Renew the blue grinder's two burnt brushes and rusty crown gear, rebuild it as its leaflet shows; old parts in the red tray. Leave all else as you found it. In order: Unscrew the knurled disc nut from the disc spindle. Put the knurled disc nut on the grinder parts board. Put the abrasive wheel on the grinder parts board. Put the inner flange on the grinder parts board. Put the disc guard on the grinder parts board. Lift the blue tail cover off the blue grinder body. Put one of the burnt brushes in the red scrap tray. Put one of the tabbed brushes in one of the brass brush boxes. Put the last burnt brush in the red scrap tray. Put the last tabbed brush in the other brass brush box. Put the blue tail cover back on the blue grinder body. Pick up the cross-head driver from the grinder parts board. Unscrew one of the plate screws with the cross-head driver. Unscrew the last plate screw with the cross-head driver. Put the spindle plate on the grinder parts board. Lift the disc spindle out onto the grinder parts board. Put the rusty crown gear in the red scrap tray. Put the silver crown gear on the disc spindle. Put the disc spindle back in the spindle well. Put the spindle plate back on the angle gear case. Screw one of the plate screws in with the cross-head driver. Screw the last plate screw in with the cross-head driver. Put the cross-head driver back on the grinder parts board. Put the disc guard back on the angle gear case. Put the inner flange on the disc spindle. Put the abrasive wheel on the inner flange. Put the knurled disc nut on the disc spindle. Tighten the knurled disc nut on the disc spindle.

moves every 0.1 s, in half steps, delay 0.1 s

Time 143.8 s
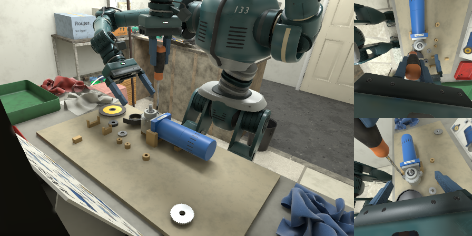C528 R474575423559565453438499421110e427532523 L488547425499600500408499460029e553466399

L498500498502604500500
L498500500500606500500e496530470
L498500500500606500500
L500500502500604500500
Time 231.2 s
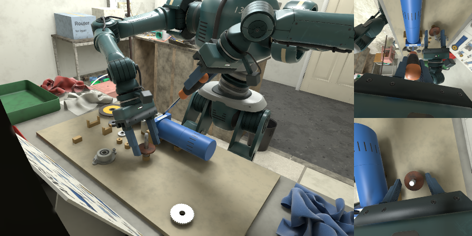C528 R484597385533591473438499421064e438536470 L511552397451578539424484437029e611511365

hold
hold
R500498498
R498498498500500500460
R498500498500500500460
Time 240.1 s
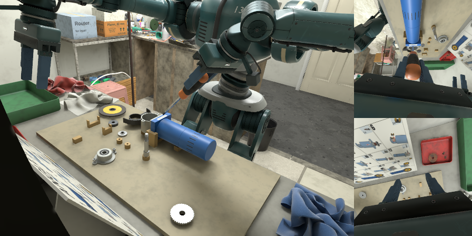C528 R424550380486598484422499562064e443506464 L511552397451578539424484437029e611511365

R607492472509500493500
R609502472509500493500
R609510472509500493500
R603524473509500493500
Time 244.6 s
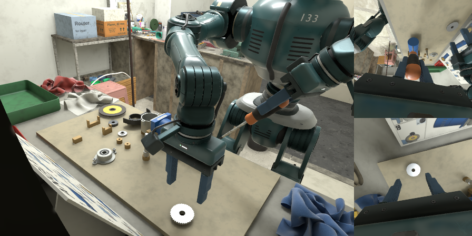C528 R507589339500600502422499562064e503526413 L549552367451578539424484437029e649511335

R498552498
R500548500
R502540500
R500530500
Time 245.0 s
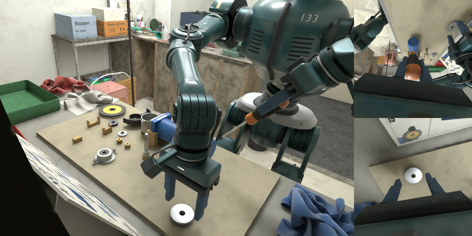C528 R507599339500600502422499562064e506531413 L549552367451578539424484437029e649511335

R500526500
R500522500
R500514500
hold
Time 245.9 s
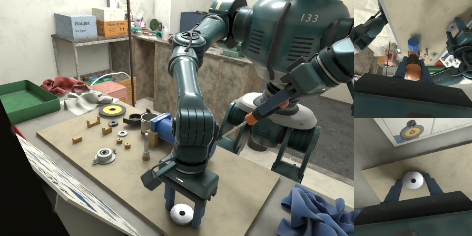C528 R507604339500600502422499562051e507534412 L549552367451578539424484437029e649511335

R500500500500500500460
R500500500500500500490
R500500500500500500490
R500500500500500500490
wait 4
R502484498
R502464500500498500500
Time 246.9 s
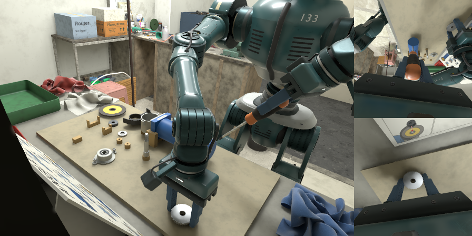C528 R507603339500600502422499562049e507533412 L549552367451578539424484437029e649511335

R506444513500490500500
R509430533500482500500
R513420549500480500500
R517418558502478498500
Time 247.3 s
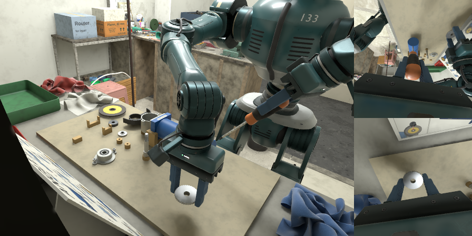C528 R508590343500600501416499555049e499527416 L549552367451578539424484437029e649511335

R518420564502478498500
R518424564502478500500
R516440554502478500500
R512458543502472500500
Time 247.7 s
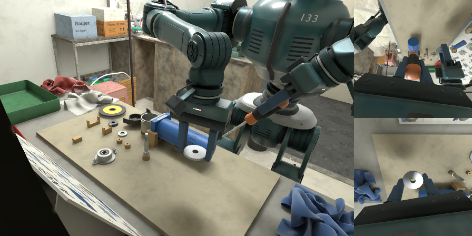C528 R512574357499600501408499540049e486517426 L549552367451578539424484437029e649511335

R507478523502440500500
R503492508502408500500
R500500502502396500500
R500500500500394500500
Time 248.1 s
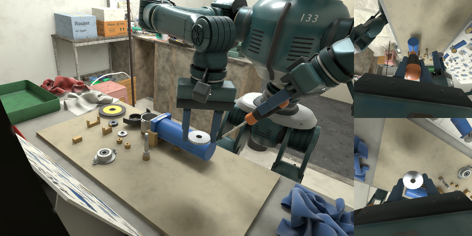C528 R514570361499600502402499479049e483515429 L549552367451578539424484437029e649511335

R500500500500392500500
R500500502500400500500
R500500502500438500500
R500500500500478500500
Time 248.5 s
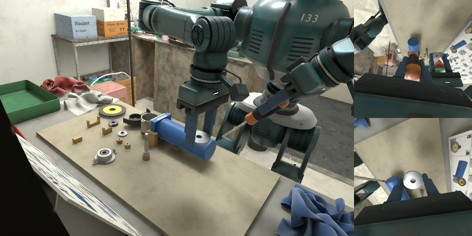C528 R514570360498600501436499423049e483516429 L549552367451578539424484437029e649511335

hold
hold
hold
B500497500
B500492500
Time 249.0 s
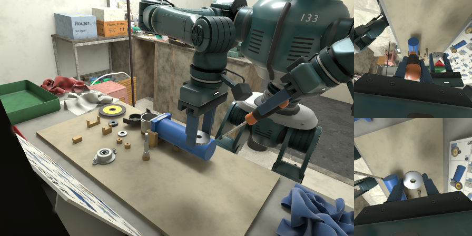C528 R514570360498600501438499422049e483516430 L549552367451578539424484437029e649511335

B500486500
B500481500
B500476500
B501472500
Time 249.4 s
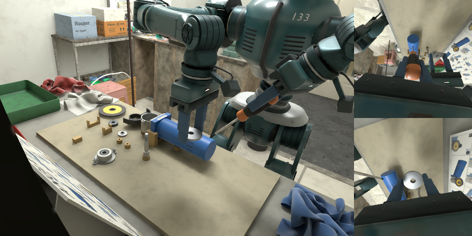C528 R507570365498600501438499422049e477516435 L543552372451578539424484437029e643511340

B501469500
B501467500
B500465500
B500464500
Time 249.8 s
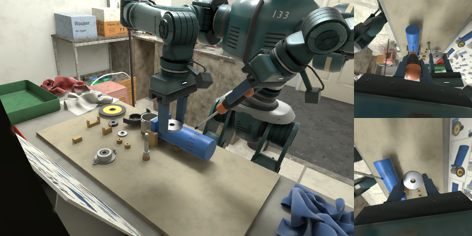C528 R496570374498600501438499422049e465516443 L531553381451578539424484437029e631511349

B500465500
B501466500
B501468500
B500471500
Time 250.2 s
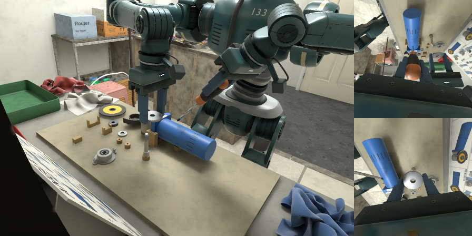C528 R485570383498600500438499422049e456516451 L520552389451578539424484437029e622511356

B500475500
B500480500
B500485500
B500490500
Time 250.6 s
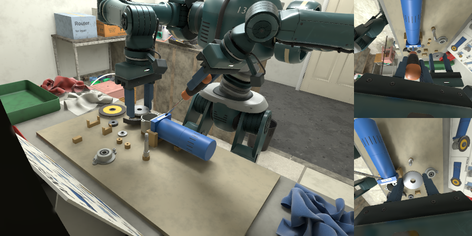C528 R477570390498600500438499422049e446516459 L512552396451578539424484437029e612511364

hold
hold
hold
hold
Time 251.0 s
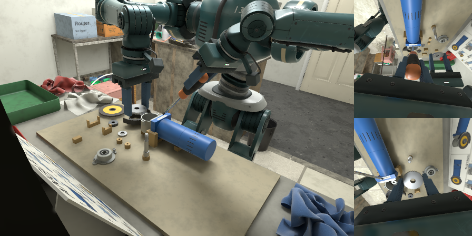C528 R476570390498600501438499422049e445516459 L511552397451578539424484437029e611511365

hold
hold
hold
R502522500
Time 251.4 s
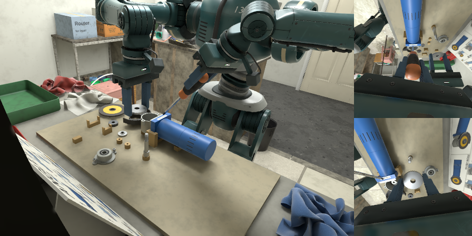C528 R476570390498600501438499422049e445516459 L511552397451578539424484437029e611511365

R504544501
R504550501500498500500
R502542502
R502524502
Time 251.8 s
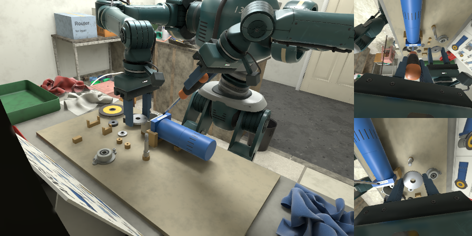C528 R477579390498600501438499421049e445521459 L511552397451578539424484437029e611511365

R500508500
hold
hold
R514498488
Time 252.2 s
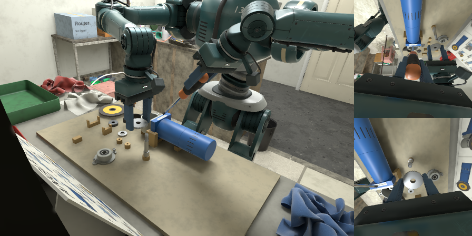C528 R477580390498600500438499421049e445521459 L511552397451578539424484437029e611511365

R529498476
R531504475
R521508481
R511508490
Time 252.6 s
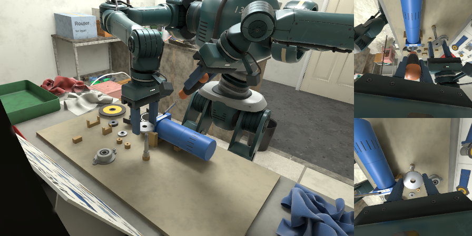C528 R482581386498600501438499421049e450522454 L511552397451578539424484437029e611511365

R506508497
R502510500
R500510500
R500510500
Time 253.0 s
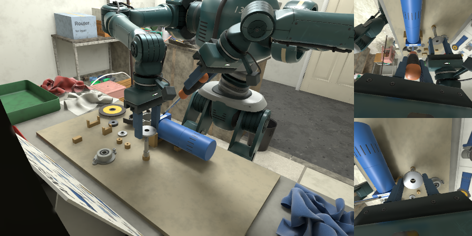C528 R483583385498600500438499421049e451523453 L511552397451578539424484437029e611511365

R500510502
hold
hold
hold
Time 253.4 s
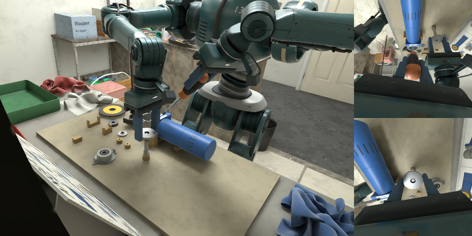C528 R483585385498600501438499421049e451524453 L511552397451578539424484437029e611511365

R500510500
R500518498
R500518500
R500512500
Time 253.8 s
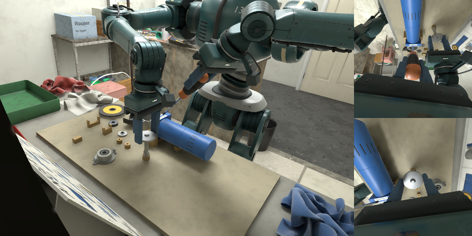C528 R483588385498600501438499421049e451525453 L511552397451578539424484437029e611511365

R498510502
R500510502
R500508500
hold
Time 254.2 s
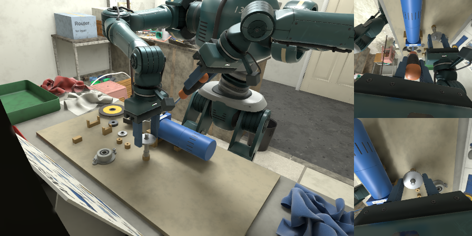C528 R483590385498600501438499421049e451526453 L511552397451578539424484437029e611511365

hold
hold
R500510500
R500520500
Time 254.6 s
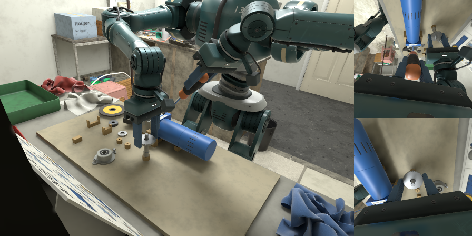C528 R483591385498600500438499421049e451527453 L511552397451578539424484437029e611511365

R500524498
R498524498
R500522500
R500514500
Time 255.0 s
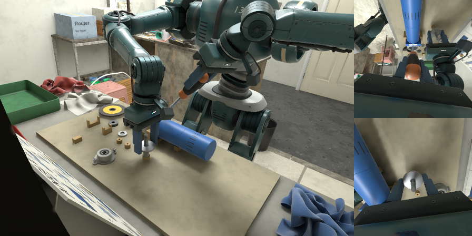C528 R483596385498600501438499421049e452529453 L511552397451578539424484437029e611511365

R500506500
hold
hold
hold
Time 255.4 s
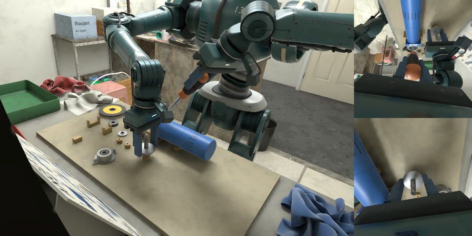C528 R483597385498600500438499421049e452530453 L511552397451578539424484437029e611511365

hold
R500500500500500500514
R500500500500500500509
hold
hold
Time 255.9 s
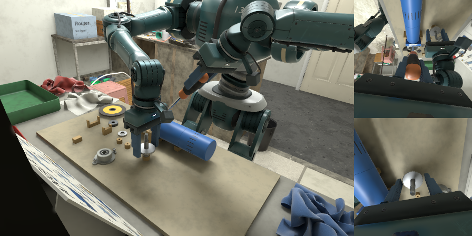C528 R483597385498600500438499421058e452530453 L511552397451578539424484437029e611511365

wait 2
R502484500
R502472502
R502480502
hold
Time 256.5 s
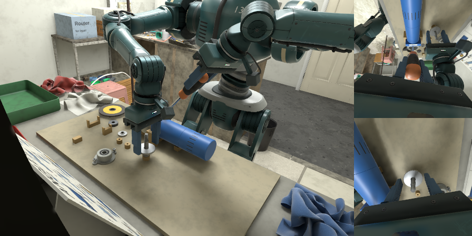C528 R483593385498600500438499421058e451528453 L511552397451578539424484437029e611511365

hold
hold
R498500498500500500460
R498500498500500500460
R500500500500500500460
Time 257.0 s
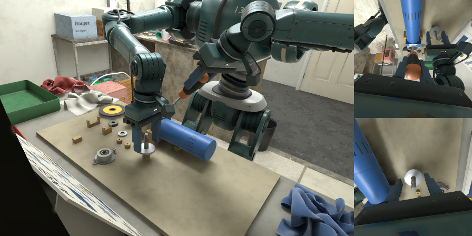C528 R483593385498600500438499421058e452528453 L511552397451578539424484437029e611511365

hold
hold
R500500500500500500460
R500500500500500500460
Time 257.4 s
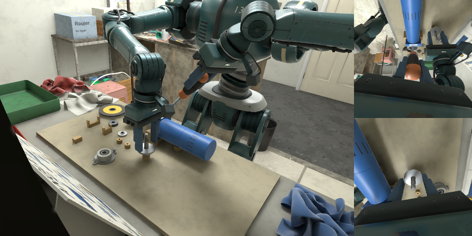C528 R483593385498600500438499421039e452528453 L511552397451578539424484437029e611511365

R500500500500500500466
hold
hold
hold
